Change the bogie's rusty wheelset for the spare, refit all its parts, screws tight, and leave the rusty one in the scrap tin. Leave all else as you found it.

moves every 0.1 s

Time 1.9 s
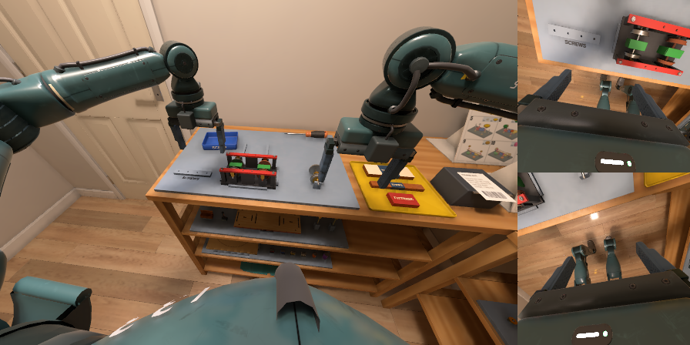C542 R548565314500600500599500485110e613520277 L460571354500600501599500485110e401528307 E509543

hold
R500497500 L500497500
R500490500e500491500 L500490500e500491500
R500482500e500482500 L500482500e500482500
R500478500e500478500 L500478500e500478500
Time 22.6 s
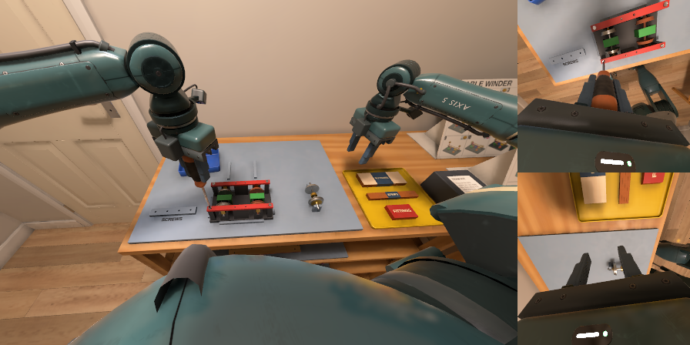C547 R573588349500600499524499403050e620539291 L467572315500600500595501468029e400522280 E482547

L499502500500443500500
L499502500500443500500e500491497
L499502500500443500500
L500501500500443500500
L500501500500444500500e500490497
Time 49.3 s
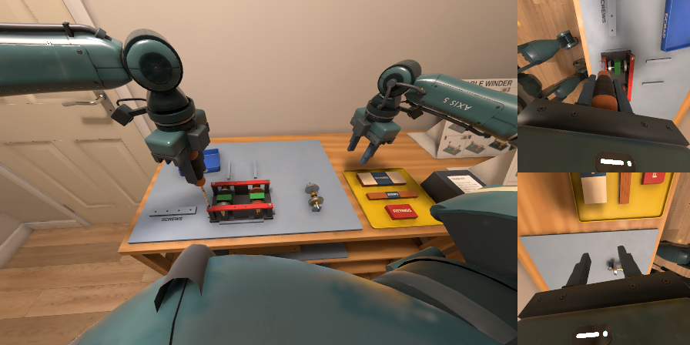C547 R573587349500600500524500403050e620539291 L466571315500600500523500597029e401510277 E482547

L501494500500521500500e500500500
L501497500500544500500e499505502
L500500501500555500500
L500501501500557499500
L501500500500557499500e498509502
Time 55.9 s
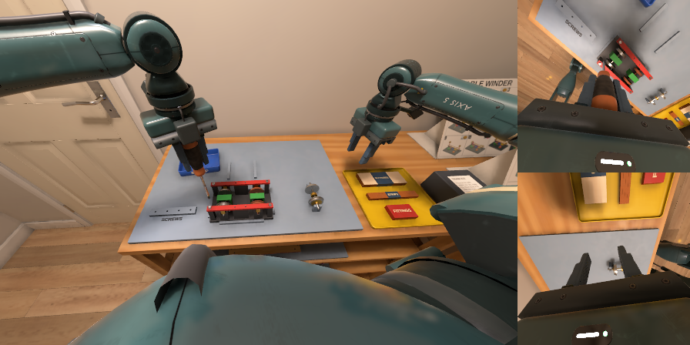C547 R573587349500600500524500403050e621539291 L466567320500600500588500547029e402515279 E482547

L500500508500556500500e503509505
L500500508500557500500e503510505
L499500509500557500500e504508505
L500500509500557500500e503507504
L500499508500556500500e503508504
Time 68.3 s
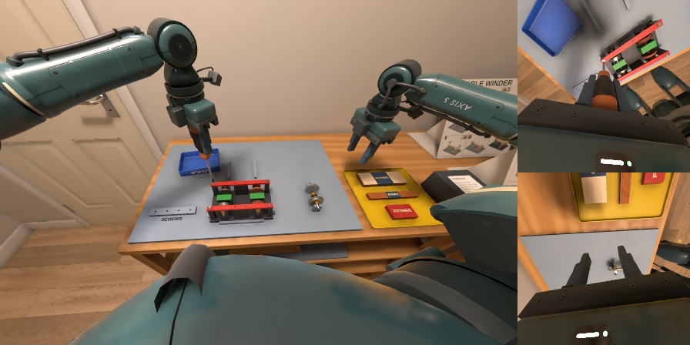C547 R573587349500600500524500403050e620539291 L465570337500600500565500424029e410527287 E482547

L500500500500557500500
L500500500500557500500
L500500500500557500500e500501500
L500500500500557500500
L500499499500556500500
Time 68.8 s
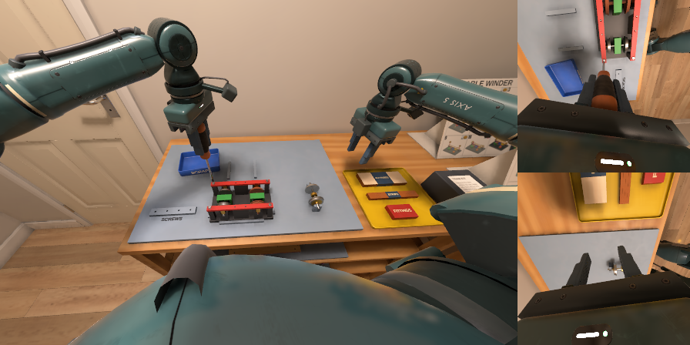C547 R573587349500600500524500403050e620539291 L465570337500600500465500406029e410527287 E482547

L500500499500556499500
L500500500500557499500e499502500
L500500500500557500500
L500501500500553500500
L500504500500533500500
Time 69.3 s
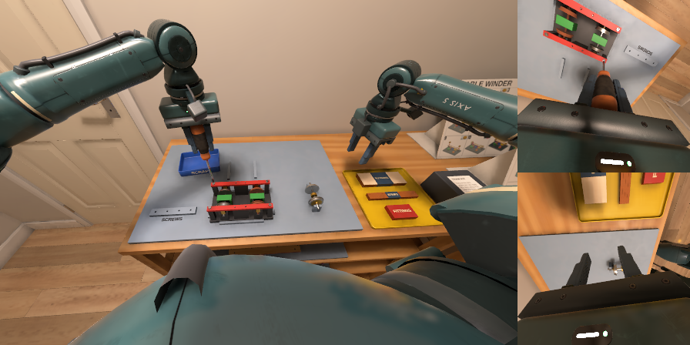C547 R573588349500600500524500403050e620539291 L465570337500600500401500484029e410530287 E482547

L500506500
L500505500500502500500
L500503500
hold
hold
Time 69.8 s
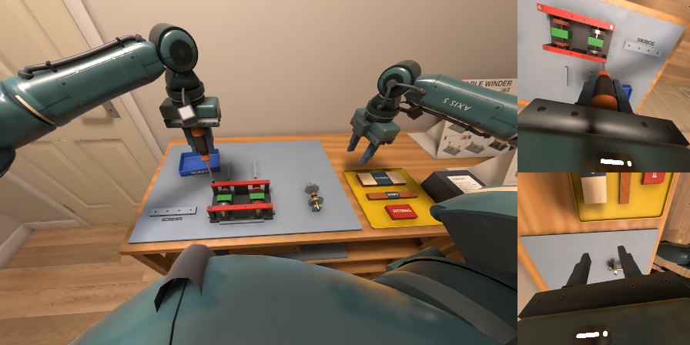C547 R573588349500600500524500403050e620539291 L465571337500600500400500495029e410531287 E482547

L500503501500475500500e498497498
L500503501500452500500
L500503501500443500500
L500503501500442500500
L500503501500442500500e500497500
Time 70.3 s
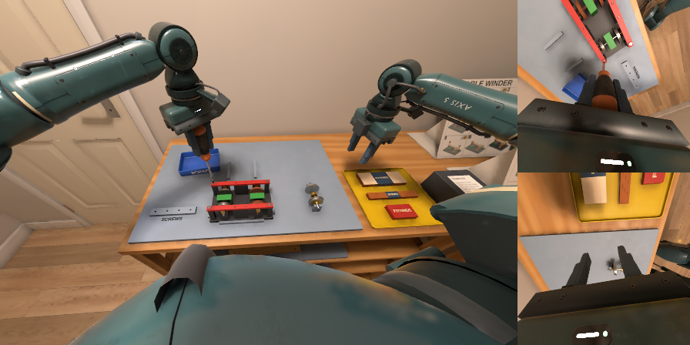C547 R573587349500600500524500403050e620539291 L465571337500600500441500420029e410529287 E482547

L500503501500442501500
L500503501500442501500
L500503501501443501500
L500503500501442500500e500497500
L499503500501442500500
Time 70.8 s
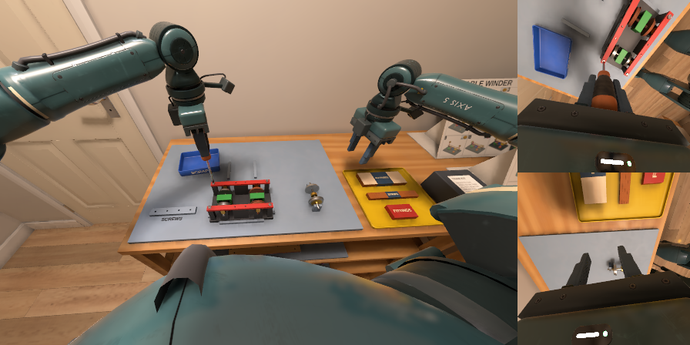C547 R573587349500600500524500403050e620539291 L465571337500600500542500409029e410527287 E482547

L499503501500442500500
L499503501500442500500
L500503501500442501500e500495499
L500503500500442501500
L499503500500442500500
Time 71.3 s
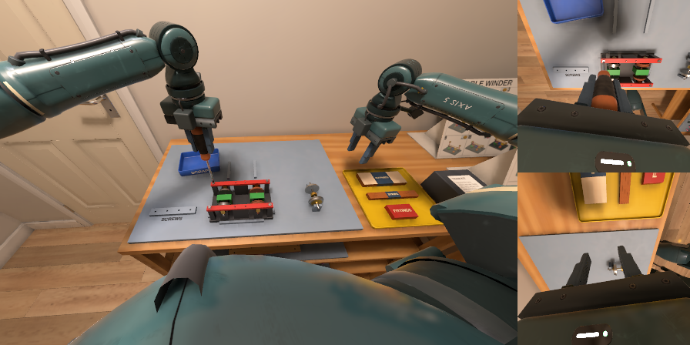C547 R573587349500600500524500403050e620539291 L465571337500600500600500493029e410526287 E482547

L499503500500442500500
L499503500500442500500e499496499
L500502500500442501500
L500502500500442501500
L500502500500442500500
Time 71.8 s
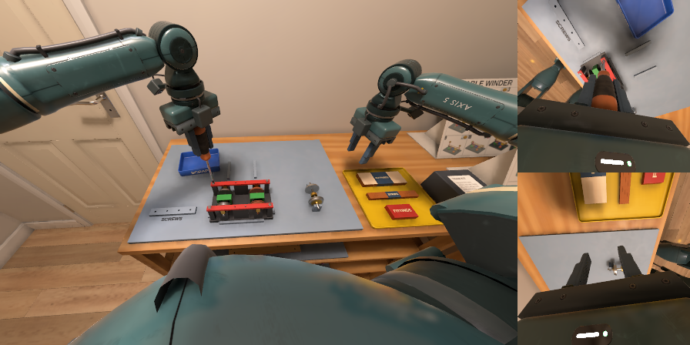C547 R573587349500600500524500403050e620539291 L465571337500600500553500585029e410524286 E482547

L499502500500442500500e498496498
L500502500500446500500
L500498500500466500500
L500495500500492500500
L500494500500521500500
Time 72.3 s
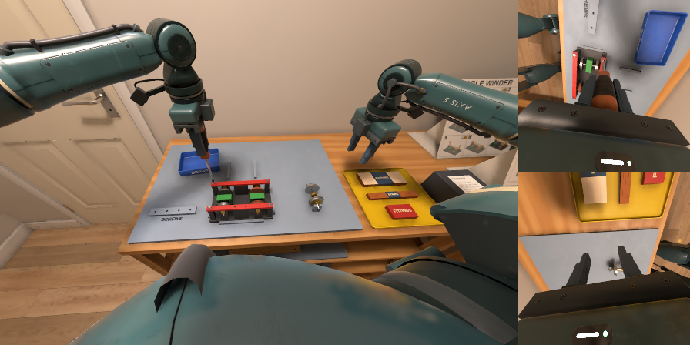C547 R573587349500600500524500403050e620539291 L465570337500600500502500600029e410522286 E482547

L500497500500544500500e500500500
L500500500500554500500
L500500500500557500500
L500500500500557499500e500504501
L501500500500557499500
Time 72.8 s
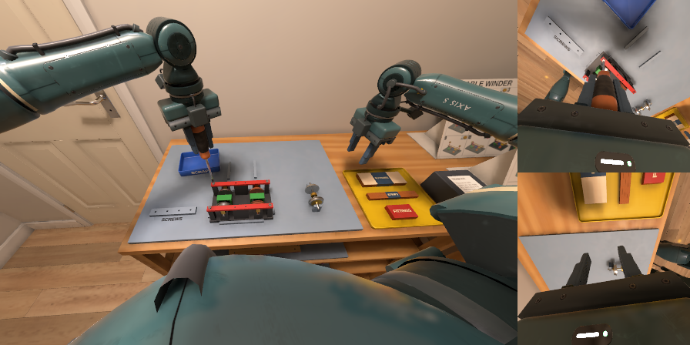C547 R573588349500600500524500403050e620539291 L465570337500600500586500551029e410524286 E482547

L500500500500556500500
L500500500500556500500e501502501
L500500501500557500500
L500500500500557500500
L501500500500557500500
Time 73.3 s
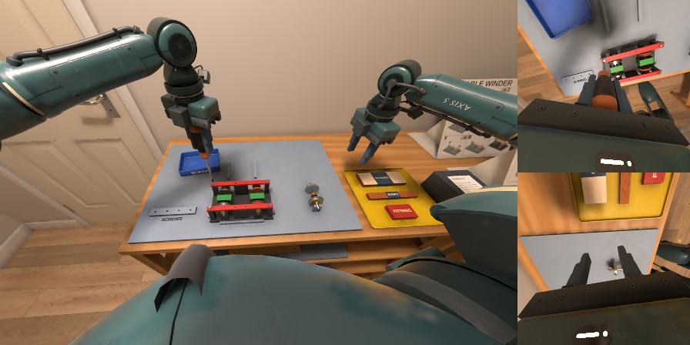C547 R573587349500600500524500403050e620539291 L465570337500600500586500449029e410526287 E482547

L501500500500557500500e500502500
L501500500500557500500
L500500500500557500500
L500500499500556500500e501501501
L500500499500556500500
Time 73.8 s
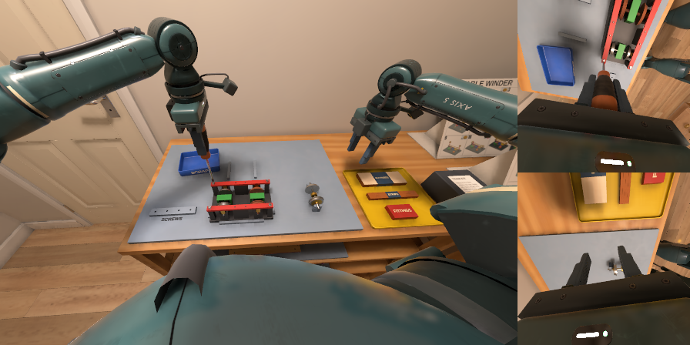C547 R573587349500600500524500403050e621539291 L465570337500600500496500400029e410528287 E482547

L500499500500557500500
L500500500499557500500e500501500
L500500500499557499500
L500500500500557499500
L500500500500556500500e499501499
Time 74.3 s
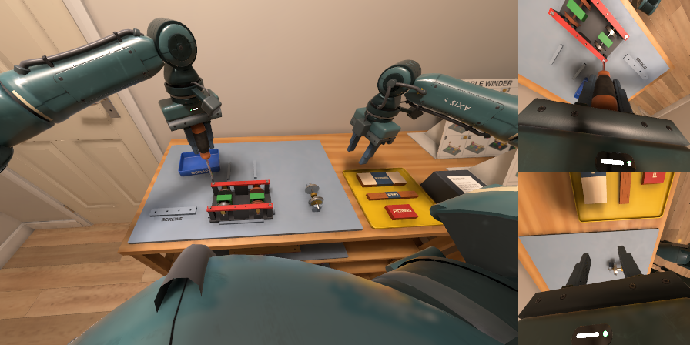C547 R573587349500600500524500403050e621539291 L465570337500600500410500456029e410529287 E482547

L500501499500553500500
L500503500500533500500
L500506500500512500500
L500505500
hold
hold
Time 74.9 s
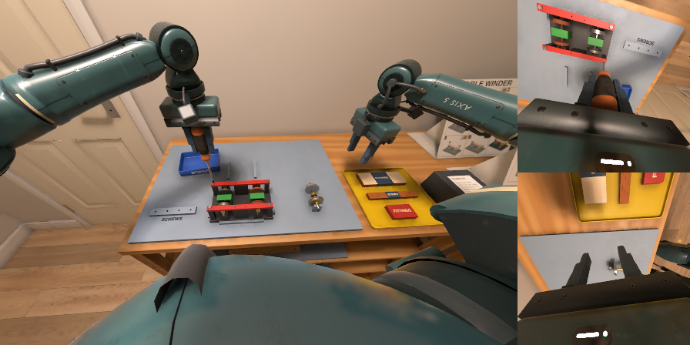C547 R573587349500600500524500403050e620539291 L465571337500600500400500495029e410530287 E482547

L500503500500475500500
L500503500500452500500e499497499
L500503501500443500500
L500503501500442500500
L500503501500442500500
